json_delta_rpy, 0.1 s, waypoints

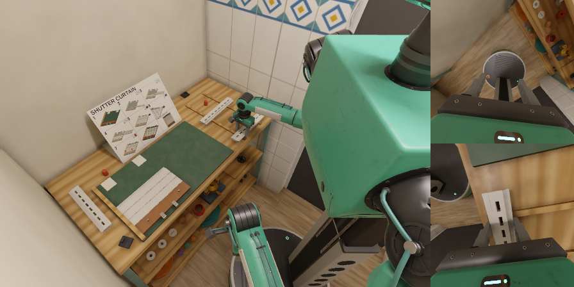R 232 -569 36, -1 1 -100, 78 -63 -1, 49. L 303 81 167, 0 0 -100, 0 -100 0, 74. Base. Camera 377 347 980, 0 -66 -75, -100 0 0

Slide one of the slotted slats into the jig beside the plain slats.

{"right": {"position": {"x": 13.7, "y": 5.1, "z": 23.1}, "rotation": {"roll": -0.4, "pitch": 0.1, "yaw": -0.6}, "grip": 0.36}, "left": {"position": {"x": 0.2, "y": 0.2, "z": -0.1}, "rotation": {"roll": -0.2, "pitch": 0.3, "yaw": -0.1}}, "base": {"forward": -0.3, "left": 0.5, "turn_left": 0.0}}
